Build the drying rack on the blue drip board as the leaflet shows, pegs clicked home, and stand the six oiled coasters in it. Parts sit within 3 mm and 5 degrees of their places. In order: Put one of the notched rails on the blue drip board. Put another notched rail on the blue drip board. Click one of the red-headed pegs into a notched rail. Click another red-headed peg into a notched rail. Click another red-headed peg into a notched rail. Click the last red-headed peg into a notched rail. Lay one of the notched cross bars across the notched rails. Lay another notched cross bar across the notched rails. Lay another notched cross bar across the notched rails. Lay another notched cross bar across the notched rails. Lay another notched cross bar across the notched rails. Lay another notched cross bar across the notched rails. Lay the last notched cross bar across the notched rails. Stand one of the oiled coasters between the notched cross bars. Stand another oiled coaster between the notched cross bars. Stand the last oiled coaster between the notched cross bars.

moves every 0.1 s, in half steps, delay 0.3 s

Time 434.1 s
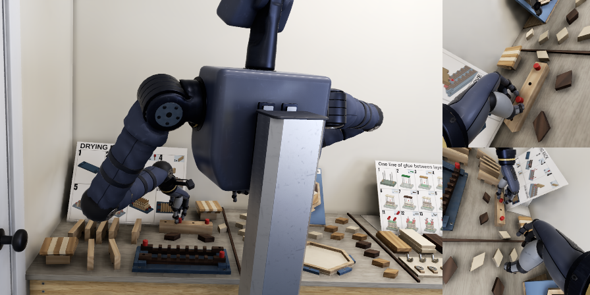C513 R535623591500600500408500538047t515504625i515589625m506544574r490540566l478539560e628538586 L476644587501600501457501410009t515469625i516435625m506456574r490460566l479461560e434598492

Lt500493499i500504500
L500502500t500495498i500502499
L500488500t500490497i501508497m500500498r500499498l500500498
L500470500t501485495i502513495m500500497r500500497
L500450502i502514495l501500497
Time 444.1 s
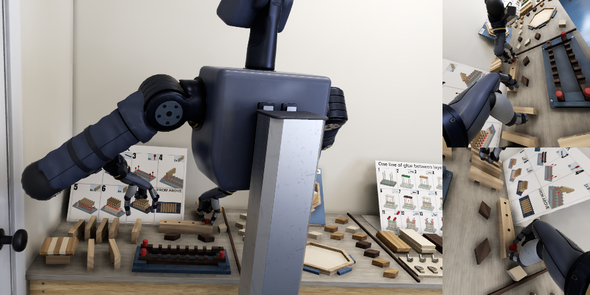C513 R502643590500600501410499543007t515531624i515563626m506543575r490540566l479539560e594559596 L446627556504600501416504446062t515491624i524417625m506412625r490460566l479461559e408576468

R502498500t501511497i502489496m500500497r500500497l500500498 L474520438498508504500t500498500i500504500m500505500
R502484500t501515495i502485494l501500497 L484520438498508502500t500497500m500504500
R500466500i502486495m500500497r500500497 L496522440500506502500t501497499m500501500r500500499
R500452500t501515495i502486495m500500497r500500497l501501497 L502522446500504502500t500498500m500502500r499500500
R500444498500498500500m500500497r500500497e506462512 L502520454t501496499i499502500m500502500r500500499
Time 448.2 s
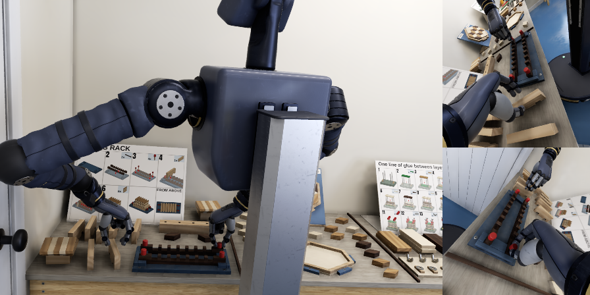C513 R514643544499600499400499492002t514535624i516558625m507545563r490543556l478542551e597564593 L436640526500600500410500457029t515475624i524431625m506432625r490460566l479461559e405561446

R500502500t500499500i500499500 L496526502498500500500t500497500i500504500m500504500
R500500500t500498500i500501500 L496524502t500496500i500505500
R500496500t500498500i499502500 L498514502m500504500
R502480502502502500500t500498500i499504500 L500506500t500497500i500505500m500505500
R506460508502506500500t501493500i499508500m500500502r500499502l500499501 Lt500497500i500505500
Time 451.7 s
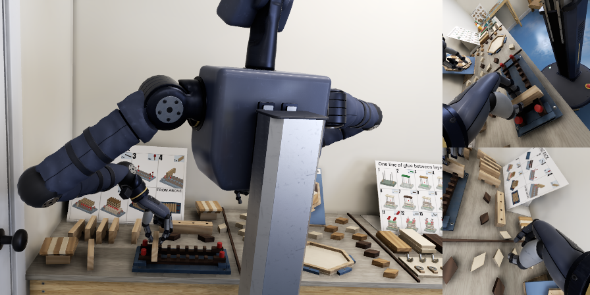C513 R534623591500600500408500538015t515526624i515568626m506543574r490540566l479539559e628537586 L465638530500600498401500489012t515468624i523441625m507441625r490457556l478458551e411578460

L500506502
L500508500
L500510498
L500508498
L500504500
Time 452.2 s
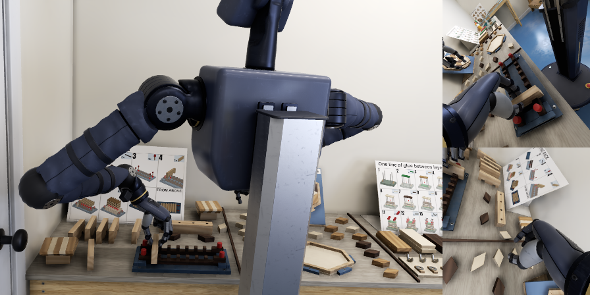C513 R534623591500600500408500538015t515526624i515568626m506543574r490540566l479539559e628537586 L465640530500600498401500489012t515468624i523441625m507441625r490457556l478458551e412579460

hold
hold
Lt500489497i500506499m499506498
Lt500496499i500502499m500502499
L500498500t500501500i500499500m500499500
Lt500502500i499498500m500498500
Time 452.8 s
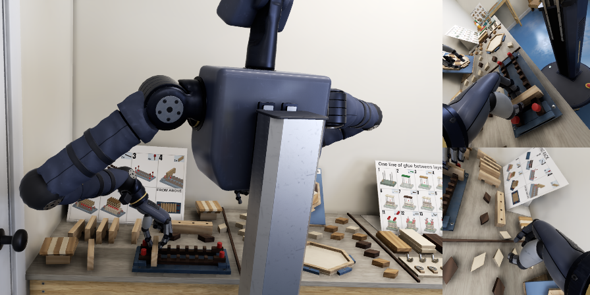C513 R534623591500600500408500538015t515526624i515568626m506543574r490540566l479539559e628537586 L465641530500600498401500489012t515468624i523441625m507441625r490457556l478458551e412579460

Lt500503500i499497500m500497500
Lt500504500i500496500m500496500
Lt500504500i500495500m500494500r500502503l500502504
Lt500502500i501496500l500501503
Lr500502507l501502506
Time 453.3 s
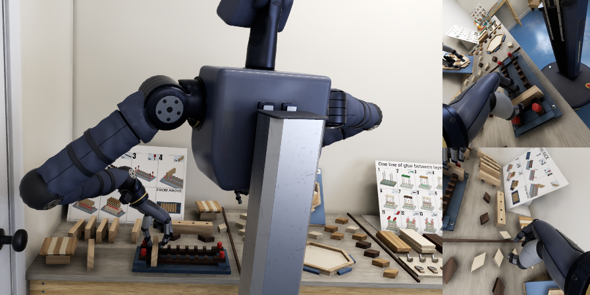C513 R534623591500600500408500538015t515526624i515568626m506543574r490540566l479539559e628537586 L465641530500600498401500489017t515470624i523438625m506438625r490457556l478458551e412579460

Lr500500504
Lr500501503l500500503
L500498500r500500502l500500502
L500492500r500500502l500500502
L498476502r500500502
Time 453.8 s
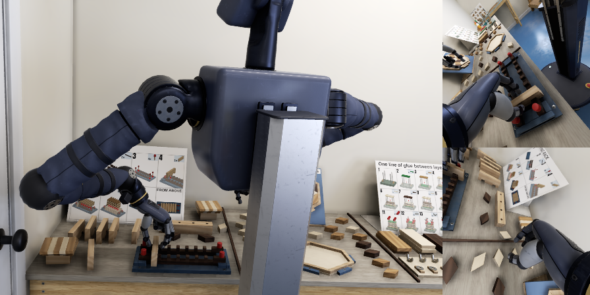C513 R534623591500600500408500538015t515526624i515568626m506543574r490540566l479539559e628537586 L465641530500600498401500489026t515474624i524433625m506433625r490459562l479461557e412579460

L490460508t500502500i500498500m500499500r500500502
L464456532
L436462556m500499500
L420476572502500500500
L412488580
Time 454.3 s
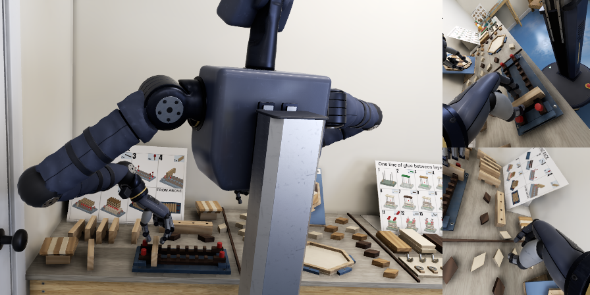C513 R535623591500600500408500538015t515526624i515568626m506543574r490540566l479539559e628537586 L465636531500600498401500489026t515474624i524433625m506432625r490459565l478461559e410577461

L408500582
L408508580
L414520576
L422530568
L448538544502500502500
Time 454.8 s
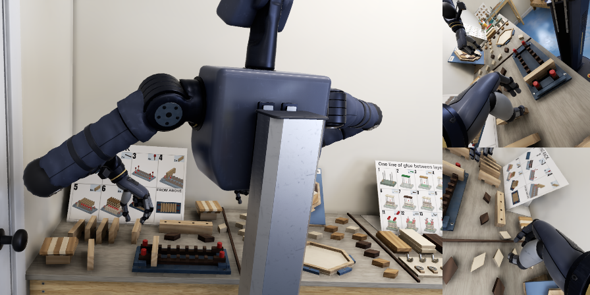C513 R534623591500600500408500538015t515526624i515568626m506543574r490540566l479539559e628537586 L442630550500600499401500489029t515475624i524431625m506431625r490459565l478461559e408577474

L476538522
L492526506
L498510500
hold
hold
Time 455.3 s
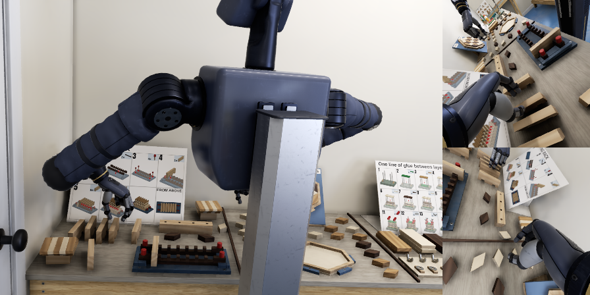C513 R534623591500600500408500538015t515526624i515568626m506543574r490540566l479539559e628537586 L425639565501600500401500489029t515476624i524431625m506431625r490459565l478461559e411578490

hold
L500514500
L500526500t500496500i500504500m500504500
L500522500i500505500m500505500
L500514500t500496500m500505500
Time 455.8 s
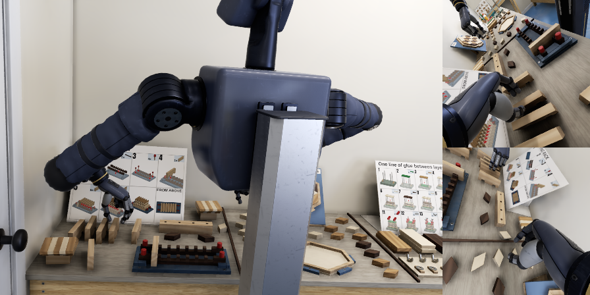C513 R534623591500600500408500538015t515526624i515568626m506543574r490540566l479539559e628537586 L425640565500600500401500489029t515476624i524431625m506431625r490459565l478461559e412579490

Lt500496500i500505500m500505500
L498502498i500505500m500505500
Lt500496500i500505500m500505500
L496500500t500496500i500505500m500505500
L496498500t500501500i500505500m500501500
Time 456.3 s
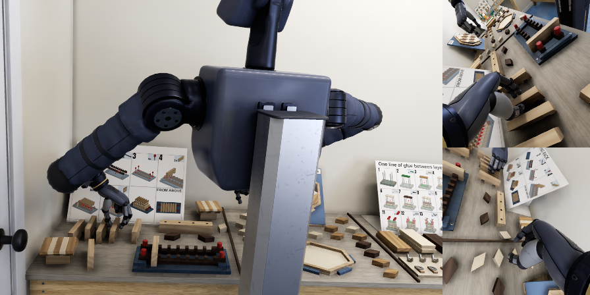C513 R534623591500600500408500538015t515526624i515568626m506543574r490540566l479539559e628537586 L425645565500600500401500489020t515471624i524436625m506437625r490459565l478461559e413580491

L496498500t500496499i499502499m500502499
Lt501488496i499504498m499505497r500500498l501500498
L500498500t502481494i498505497m499508496r500500497
L500484500t502482494i499507497l501500497
L500466500r500500497
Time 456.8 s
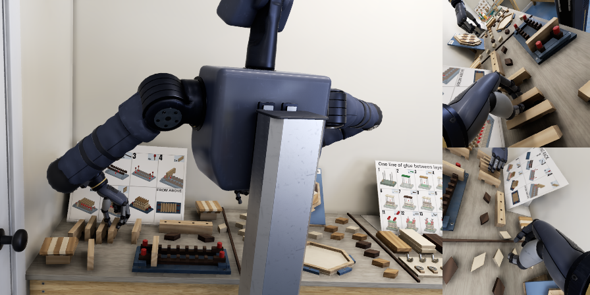C513 R534623591500600500408500538015t515526624i515568626m506543574r490540566l479539559e628537586 L424645565500600500401500489015t515471625i524442626m507441626r490459565l478461559e413580491

L500454500i499508497r500500497l500500498
L502448496l500500498
L512448480r500500497l500499498
L526454462
L548460440r500499497l500499498
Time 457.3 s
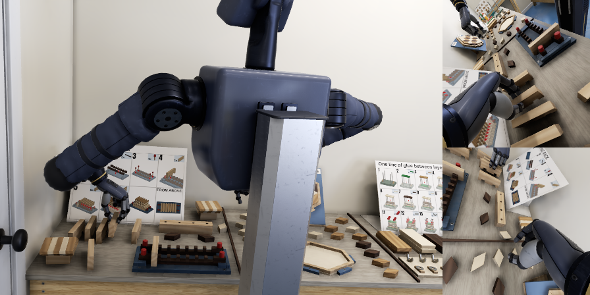C513 R534623591500600500408500538015t515526624i515568626m506543574r490540566l479539559e628537586 L424638565499600500401499489012t515468624i524441625m506441625r490459561l479461556e411578490

L570464422
L584472418
L590482420t501484495r499499498l500499498
L594490424498498498500
L598498430
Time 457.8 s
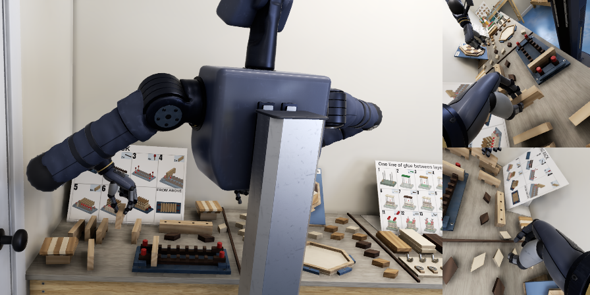C513 R534623591500600500408500538015t515526624i515568626m506543574r490540566l479539559e628537586 L434626553499600500401499489012t515468624i524441625m506442625r490459558l479459553e407575476

L600506436500498498500
L596516446
L576528470
L550536494
L522536508
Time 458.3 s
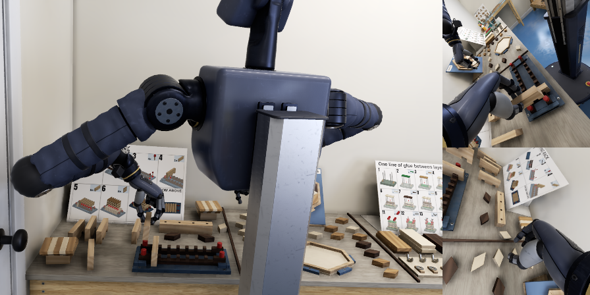C513 R534623591500600500408500538015t515526624i515568626m506543574r490540566l479539559e628537586 L461624532499600500401499487012t515468624i524441625m506441625r490458556l478458551e407573460

L504530514
L498518510500498500500
L498508504
hold
hold
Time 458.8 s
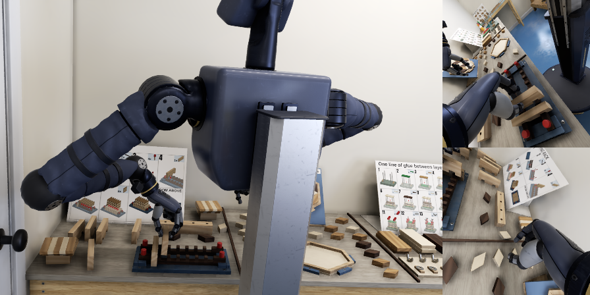C513 R534623591500600500408500538015t515526624i515568626m506543574r490540566l479539559e628537586 L473633530500600500401500487012t515468624i524441625m506441625r490458556l478458551e413580461

hold
L498506500504502492500
L496514498506504486500
L496520498
L498522498502500498500
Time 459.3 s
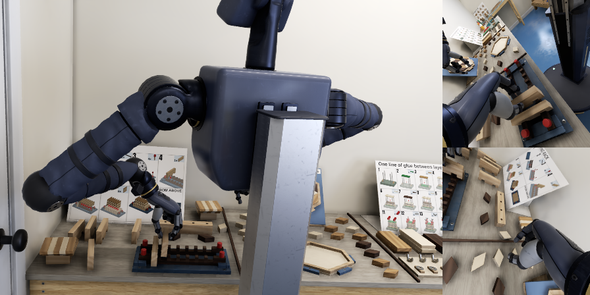C513 R535623591500600500408500538015t515526624i515568626m506543574r490540566l479539559e628537586 L473634531500600500401500486012t515468624i524441625m506441625r490458556l478458551e413581461

L502516498
L502508500
L500504502
L500504502
L502506502500500504500
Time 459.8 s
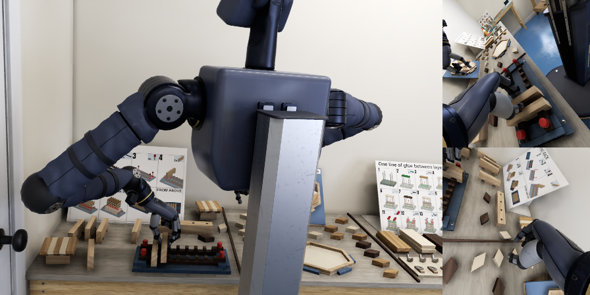C513 R534623590500600500408500538015t515526624i515568626m506543574r490540566l479539559e628537586 L473639530506600503401506488012t515468624i524441625m506441625r490458556l478458551e414581459

L504508500498500508500
L502508500498500508500
L502506500
hold
hold
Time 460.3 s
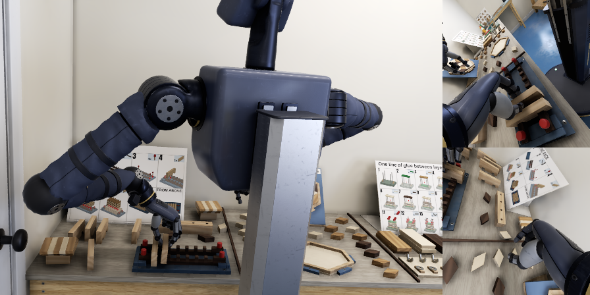C513 R535623590500600500408500538015t515526624i515568626m506543574r490540566l479539559e628537586 L473640531503600502401503488012t515468624i524441625m506441625r490458556l478458551e414582460

Lt500488496i499506498m500506497r500499500
Lt500496499i500502499m500502499
L500500500t500501500i500499500m500499500r500501500
Lt500502500i500498500m500498500r500501500
Lt500504500i500497500m500497500
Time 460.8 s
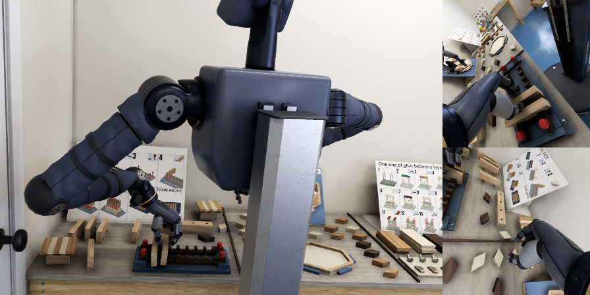C513 R535623591500600500408500538015t515526624i515568626m506543574r490540566l479539559e628537586 L473640531501600502401501488012t515468624i524441625m506441625r490458556l478458551e415582460

Lt500505500i500496500m500496500
Lt500507501i500495500m500494500r500501502l500501504
Lt500508501i500496500r500501506l500501503
Lt500509501i500497500r500501505l501502506
Lt501509501l501501503
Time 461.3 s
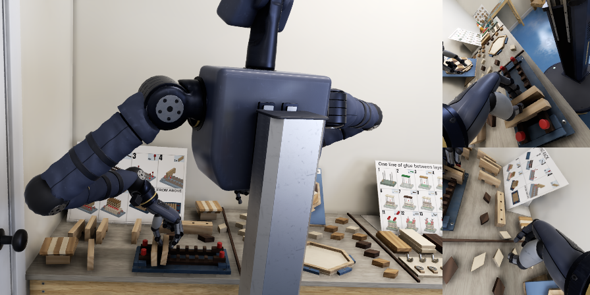C513 R535623591500600500408500538015t515526624i515568626m506543574r490540566l479539559e628537586 L473640531501600502401501488018t515470623i524437625m506437625r490458556l478458551e415582460

Lt501509502r500500505l500500503
L496500500t501510502l500500502
L494494500t501510502
L492476500t500511502r500500502
L482460506t500512501i500498500m500498500l501500501
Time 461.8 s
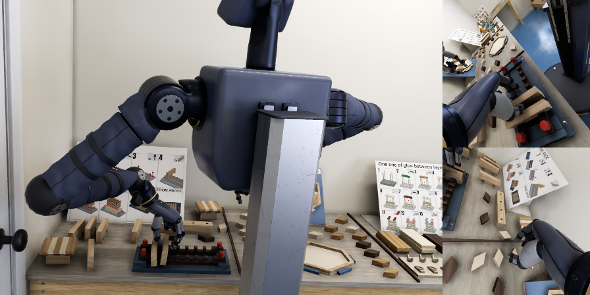C513 R535623591500600500408500538015t515526624i515568626m506543574r490540566l479539559e628537586 L474640531501600502401502488024t515472624i524433625m506433625r490460563l478460557e415582460

L456454522t500511501
L432458540500502500500t500497499
L412470552498502500500t500492499l500501501
L400482558498502500500
L394492560
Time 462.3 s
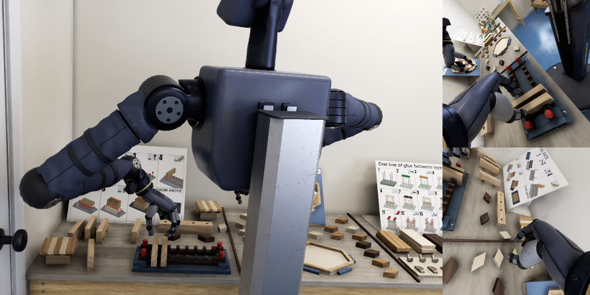C513 R534623590500600500408500538015t515526624i515568626m506543574r490540566l479539559e628537586 L467632534501600502401501488038t515484625i524431625m506431625r490460566l479460559e411579461

L394500560498502502500
L396508560
L398516558
L404528554
L414538550500502502500
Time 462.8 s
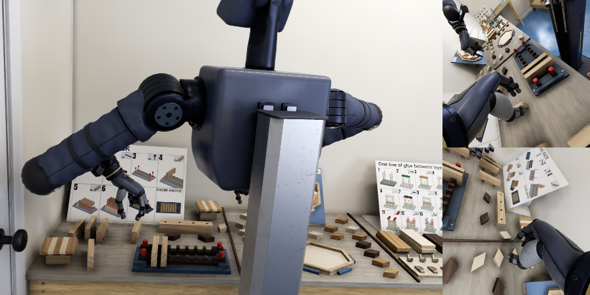C513 R534623590500600500408500538015t515526624i515568626m506543574r490540566l479539559e628537586 L438628550501600501401501490030t515476624i524431625m506431625r490460566l479461560e407575472

L444542532
L474540514
L492528504
L498510500
L500502500500500502500
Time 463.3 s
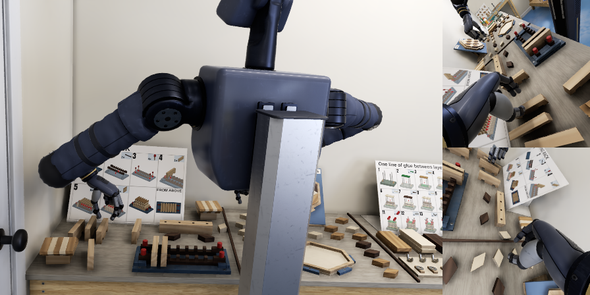C513 R534623591500600500408500538015t515526624i515568626m506543574r490540566l479539559e628537586 L417637562501600500400501491030t515476624i524431625m506431625r490460566l479461560e409576489

hold
hold
hold
L498512498
L498522498498500502500t500496500i500503500m500505500
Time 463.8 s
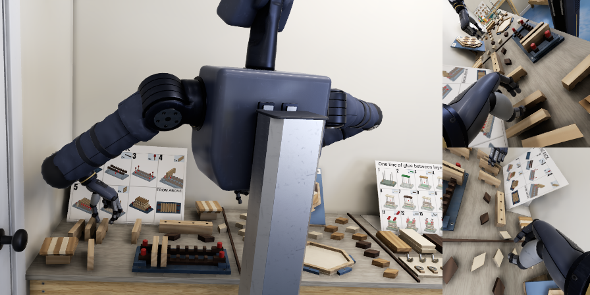C513 R534623591500600500408500538015t515526624i515568626m506543574r490540566l479539559e628537586 L416640563500600500400500491030t515476624i524431625m506431625r490460566l479461560e410577490

L500522500i500504500
L500514502t500496500m500505500
L498506500t499496500i500504500m500506500
Lt499496500i500504500m500505500
L498500500t500496500i500504500m500506500
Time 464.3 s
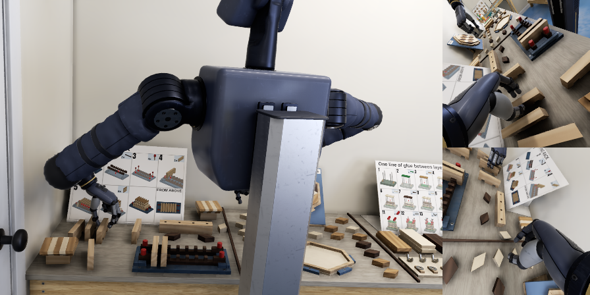C513 R534623591500600500408500538015t515526624i515568626m506543574r490540566l479539559e628537586 L416644563499600499400499491023t516473624i524434625m506435626r490460566l479461560e411578491

L498500500t500495500i500504500m500506500
L496500500t500500499i500504500m500501499
Lt500500499i500504500m500500499
L498500500i500505500
L500496498t501491498i499501499m500505498r500500499l500500499
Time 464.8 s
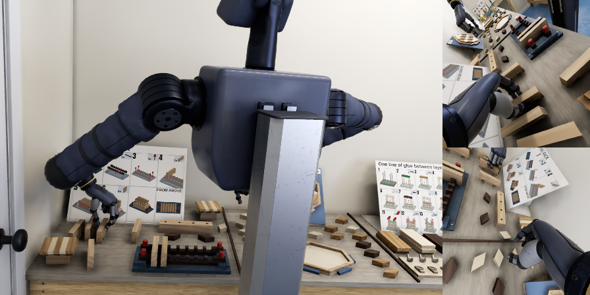C513 R534623591500600500408500538015t515526624i515568626m506543574r490540566l479539559e628537586 L415644563499600499400499491015t515470625i524440625m506441626r490460566l479461560e411578492

L506482490t501484496i499503498m500508497r500500497l501499498
L514464480500498500500t502479494i498505497m499510496l501500497
L536454458i498508497r500500497l501499497
L562450438t501482495m499510496r500500497
L584452432t501483495r500500497l501500498
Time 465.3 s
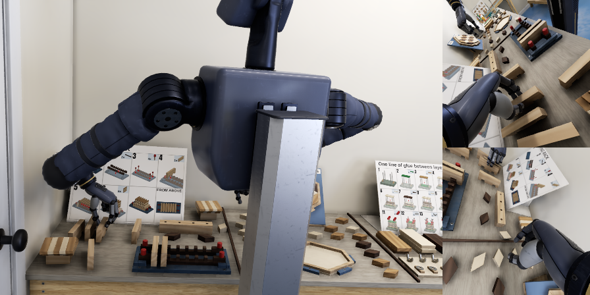C513 R534623591500600500408500538015t515526624i515568626m506543574r490540566l479539559e628537586 L416642561499600499400499491013t515469624i524441625m507441625r490460565l479461558e411578490

L596458434500498498500r500500497l500500498e486480426
L604468436e490480436
L608474440500498498500r500499497l500500498
L610478444
L612484446r500499497l500499498
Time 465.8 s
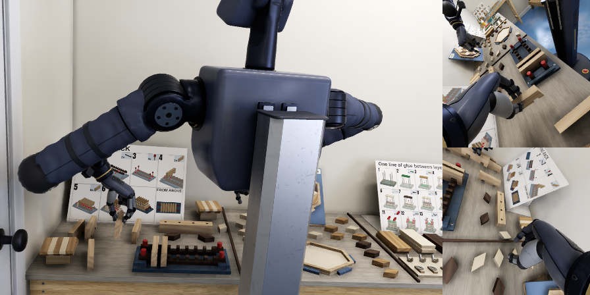C513 R534623590500600500408500538015t515526624i515568626m506543574r490540566l479539559e628537586 L436629545499600500401499489012t515468624i523441625m506442626r490460560l479460555e406574470

L614492452500498498500
L612502462
L592516482500498498500r500499499l500499499
L566530502
L534536512
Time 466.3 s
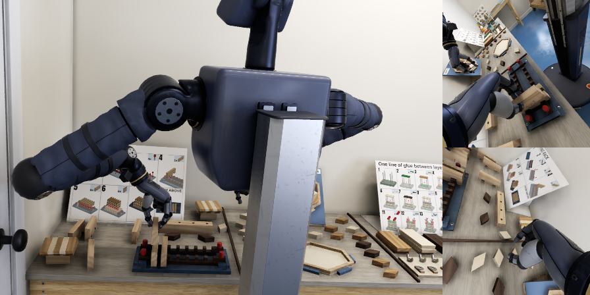C513 R534623590500600500408500538015t515526624i515568626m506543574r490540566l479539559e628537586 L468625530499600500401499488012t515468624i523441625m506442626r490459557l478459552e408574461

L508532516t500483494r499499499
L498520510
L498508504
L500502500
hold
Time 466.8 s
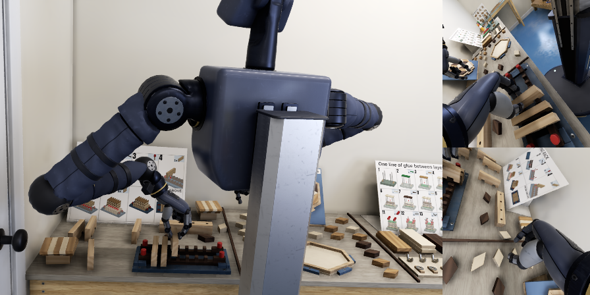C513 R534623591500600500408500538015t515526624i515568626m506543574r490540566l479539559e628537586 L480633532500600500401500487012t515468624i523441625m506442626r490458556l478459551e415583464

hold
L500500500
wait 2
L500504498506502498500
L498510498510506496500
L498516498t500483495i499507498m499511495r500499500
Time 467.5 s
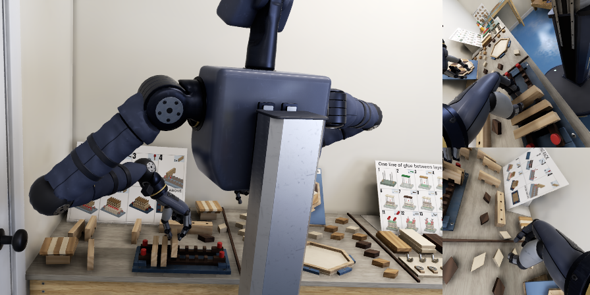C513 R534623591500600500408500538015t515526624i515568626m506543574r490540566l479539559e628537586 L480634532500600500401500487012t515468624i523441625m506442626r490458556l478459551e415584464

L500520498
L500516498
L500510500
L500506502
L500504502
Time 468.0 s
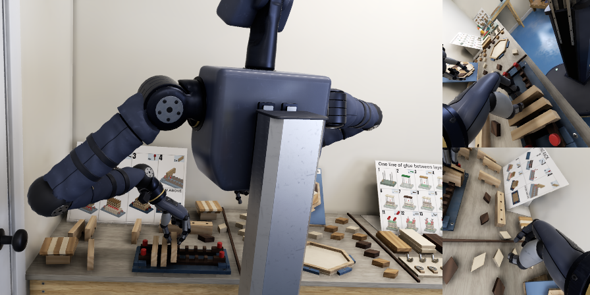C513 R534623591500600500408500538015t515526624i515568626m506543574r490540566l479539559e628537586 L479638531502600504401502490012t515468624i523441625m505442625r490457556l478459551e415584462

L502506500500500506500
L504508500500500510500
L504508500
L502506500500500502500
hold
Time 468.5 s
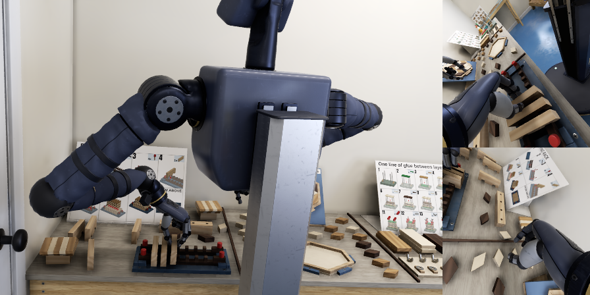C513 R535623591500600500408500538015t515526624i515568626m506543574r490540566l479539559e628537586 L480639532499600504401499490012t514468624i523441625m505442626r490457556l478459551e416584463

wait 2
Lt500487496i500505498m500508496
Lt500496499i500502500m500503499
Lt500501500i500499500m500499500
Lt500502500i499498500m500498500
L500500500t500503500i500496500m500497500
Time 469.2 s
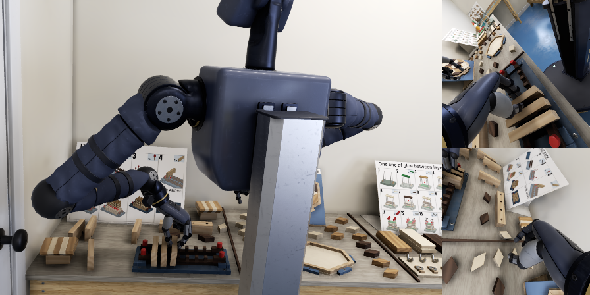C513 R534623591500600500408500538015t515526624i515568626m506543574r490540566l479539559e628537586 L480640532497600504401497490012t514468624i523441625m505442626r490457556l478459551e417585463

Lt500504500i500495500m500496500
Lt500506500i500494500m500493500r500502503l500501501
Lt501507500i500496500r500503504l501502505
Lm501496499r500502506l500501504
Lt501507500r500501503l500501503
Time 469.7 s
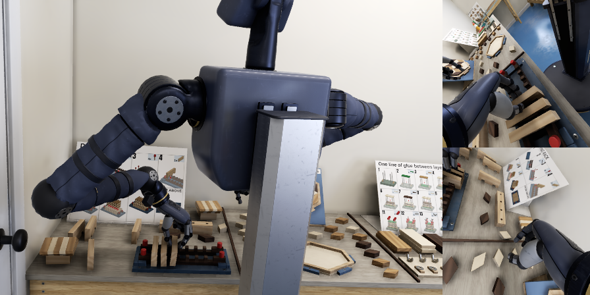C513 R535623591500600500408500538015t515526624i515568626m506543574r490540566l479539559e628537586 L480640532497600504401497490018t514470624i523437625m505438626r490457556l478459551e417585463

Lt501507501r500500502l500500502
L496498500t501508501r500500502
L496492500l501500502
L494476502t500508501r500500502
L486460508t500510501i501498500m500499500r500500502l501500502
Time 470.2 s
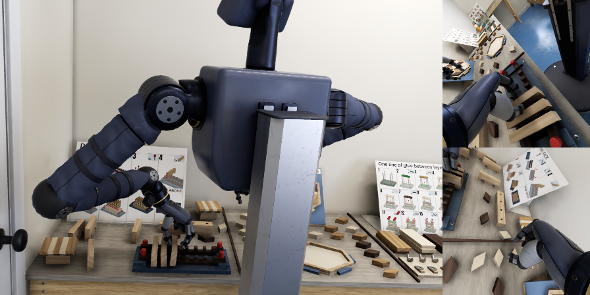C513 R535623591500600500408500538015t515526624i515568626m506543574r490540566l479539559e628537586 L481640532497600504401498490024t515472623i523433625m506433625r490460562l478460556e417586463

L464458530498502500500r500500502
L442466556t500498500r500500502
L426478576496500498500t500495500l500500501
L418490584496500498500t500494500
L414500584498502498500
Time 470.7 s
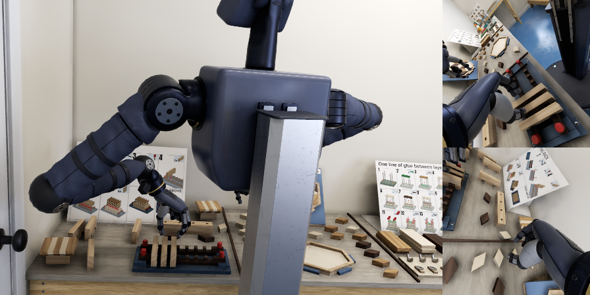C513 R534623590500600500408500538015t515526624i515568626m506543574r490540566l479539559e628537586 L475632536497600504400497491035t515482624i524432625m506432625r490460565l479461559e414583466

L414510582498502498500
L420520578
L428530570498500500500
L454538546
L478538522500502500500
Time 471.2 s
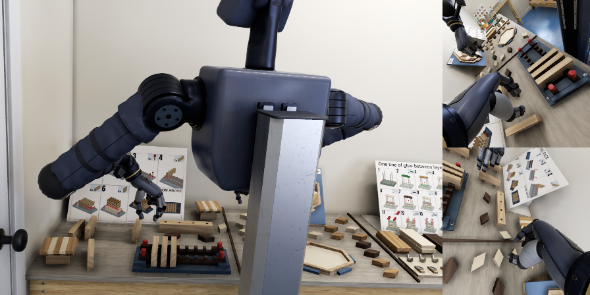C513 R534623591500600500408500538015t515526624i515568626m506543574r490540566l479539559e628537586 L452632559500600501400500492029t516476624i524431625m506432625r490460566l479461559e412581482

L492524506
L498510500
hold
hold
hold
